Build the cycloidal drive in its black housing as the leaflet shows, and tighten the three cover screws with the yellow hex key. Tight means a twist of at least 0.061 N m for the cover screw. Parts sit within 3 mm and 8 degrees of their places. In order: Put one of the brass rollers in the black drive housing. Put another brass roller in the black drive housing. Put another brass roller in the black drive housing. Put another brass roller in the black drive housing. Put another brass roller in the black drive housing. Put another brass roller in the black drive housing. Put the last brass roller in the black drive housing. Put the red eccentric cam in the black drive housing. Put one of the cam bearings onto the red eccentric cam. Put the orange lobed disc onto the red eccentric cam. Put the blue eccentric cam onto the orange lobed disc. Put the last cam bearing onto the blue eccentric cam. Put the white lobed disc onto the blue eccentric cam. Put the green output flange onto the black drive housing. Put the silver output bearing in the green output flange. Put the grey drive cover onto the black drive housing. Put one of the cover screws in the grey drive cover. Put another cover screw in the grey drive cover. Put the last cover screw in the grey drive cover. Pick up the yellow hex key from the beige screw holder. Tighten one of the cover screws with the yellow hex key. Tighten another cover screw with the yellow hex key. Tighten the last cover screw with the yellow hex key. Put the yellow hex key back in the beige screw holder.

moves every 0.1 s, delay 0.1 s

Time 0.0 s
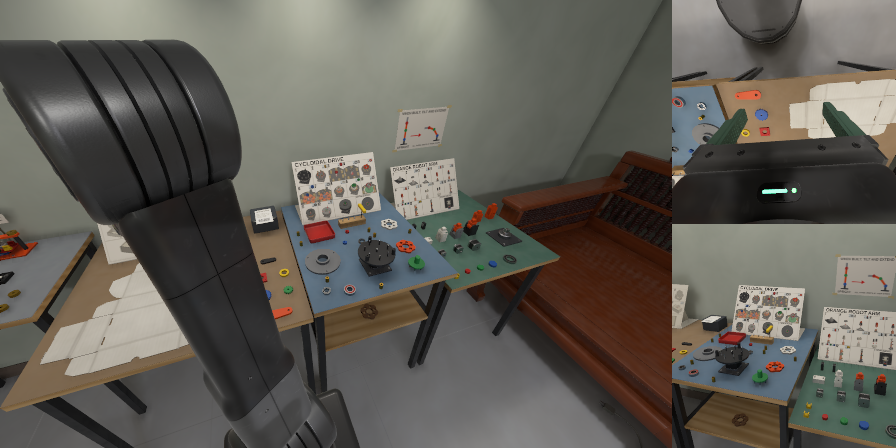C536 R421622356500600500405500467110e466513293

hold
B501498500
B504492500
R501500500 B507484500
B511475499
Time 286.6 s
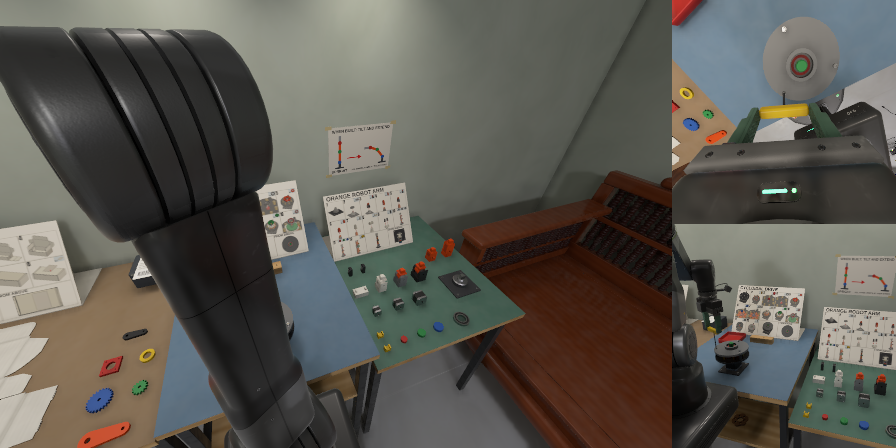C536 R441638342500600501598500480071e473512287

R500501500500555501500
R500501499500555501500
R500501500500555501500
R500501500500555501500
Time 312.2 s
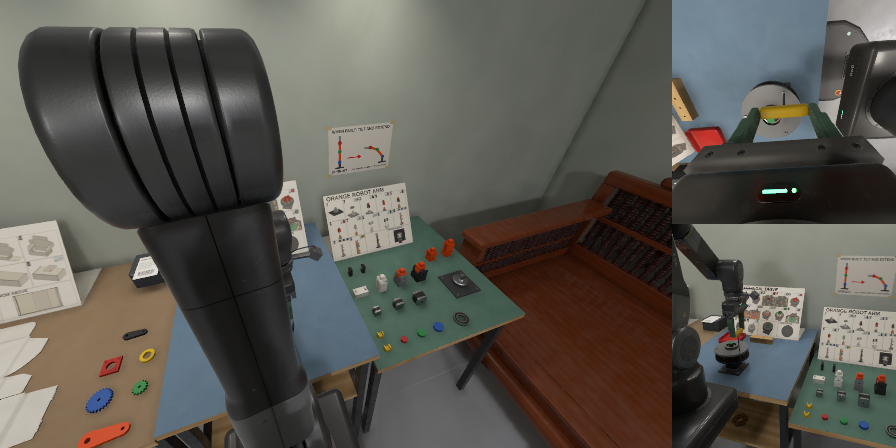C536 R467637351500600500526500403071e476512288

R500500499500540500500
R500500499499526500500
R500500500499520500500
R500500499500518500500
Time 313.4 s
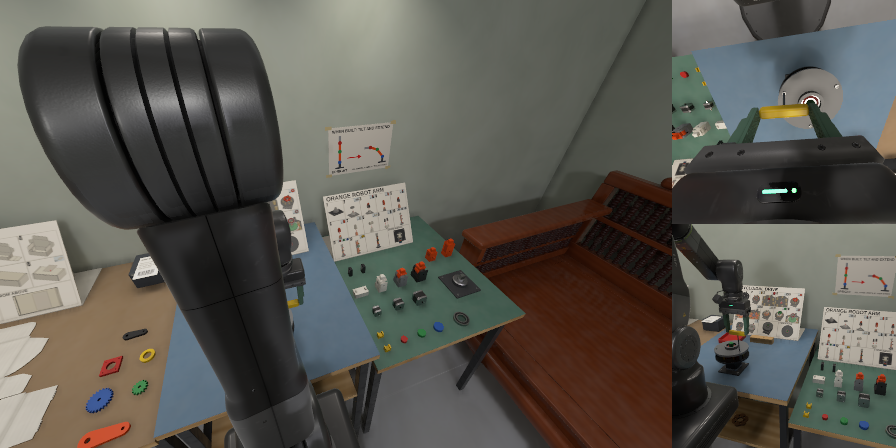C536 R467637351500600500402500481071e476512288

R500500500500555500500
R500500500500555500500
R500500500500554500500
R500500500500554500500
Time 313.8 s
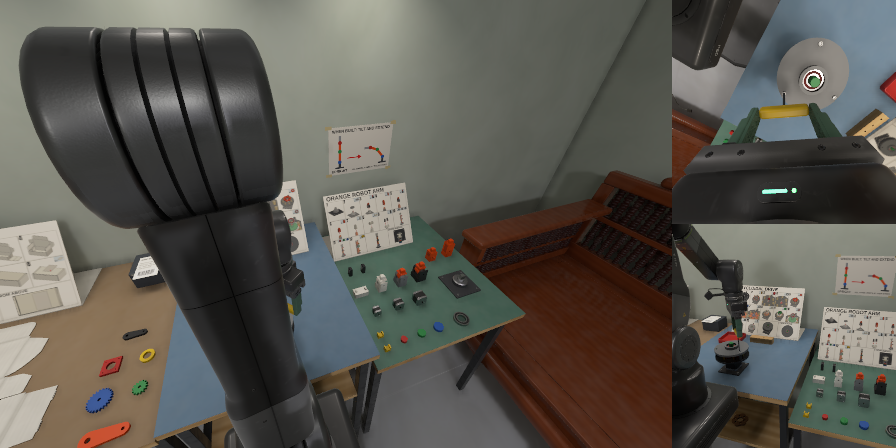C536 R467637351500600500420500559071e476512288

R500500500500555500500
R501500500500555500500
R501500500500555500500
R501500500500555500500
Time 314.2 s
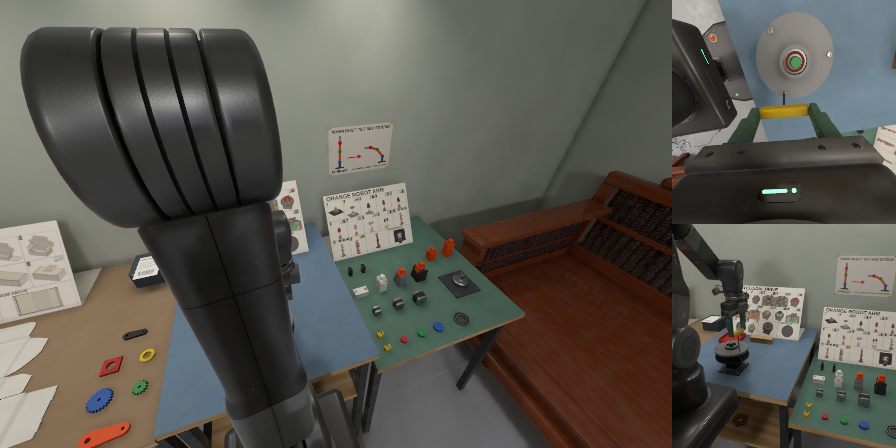C536 R467638351500600500489500599071e476512288

R500500500500554500500
R500500500500550499500
R500500500500532499500
hold
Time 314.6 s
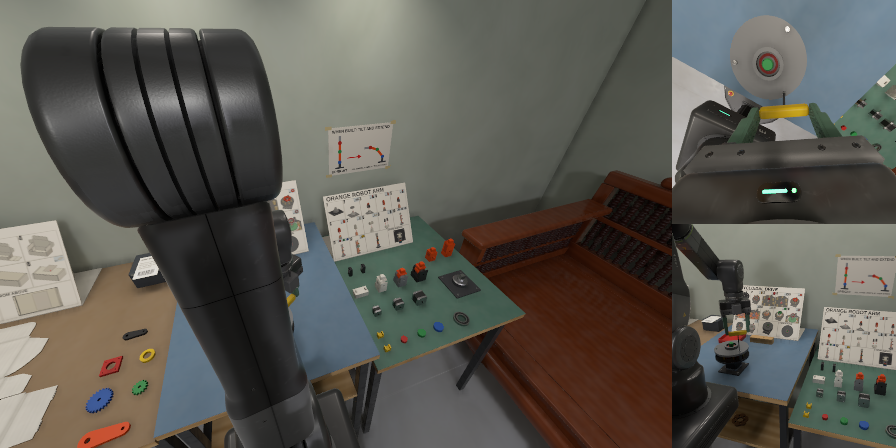C536 R467638351500600500560500580071e476512288

hold
R501500499500500500500
R501500499500496500500
R500497499500477500500
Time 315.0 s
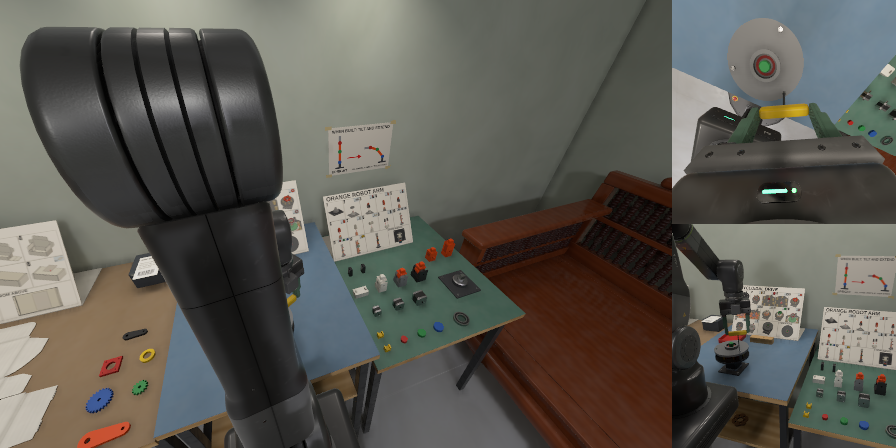C536 R467638351499600500563500578071e476512288

R500495500500457499500
R500496500500447499500
R500498500500446500500
R500499500500446500500
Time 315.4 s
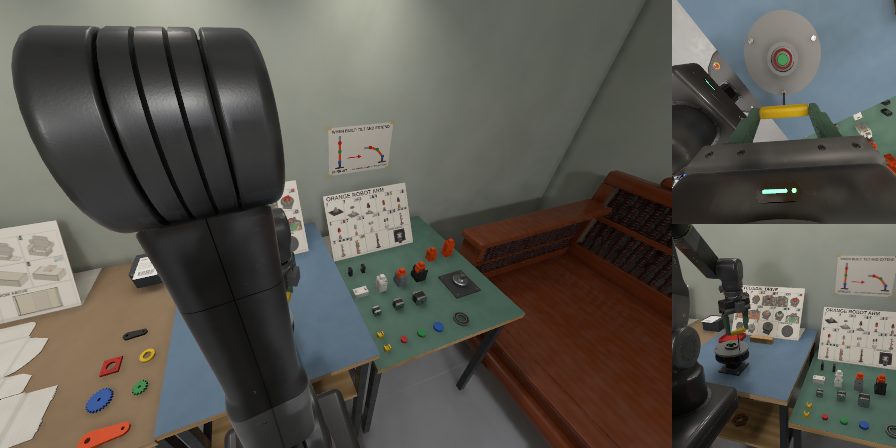C536 R467636351500600500504500600071e476512287

R500500500500446500500
R500500499500445500500
R500500499500445500500
R500500500500446500500
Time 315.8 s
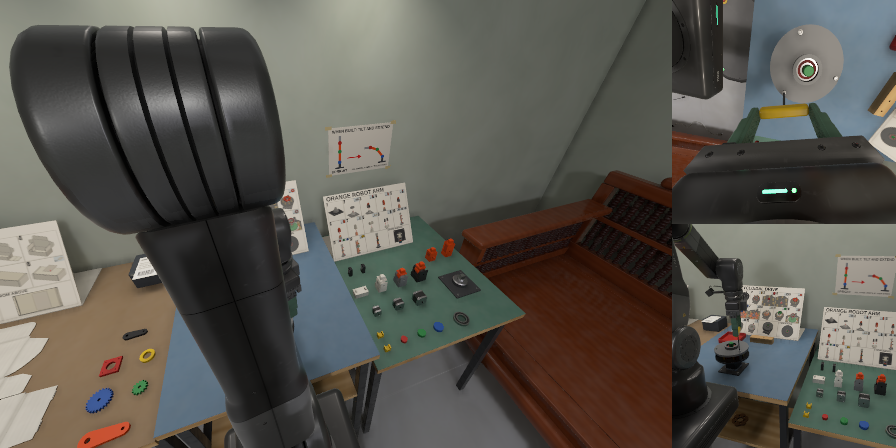C536 R467636351500600500430500571071e477512287

R500500500500446500500
R500500500500445500500
R500500499500445499500
R500500500500445499500
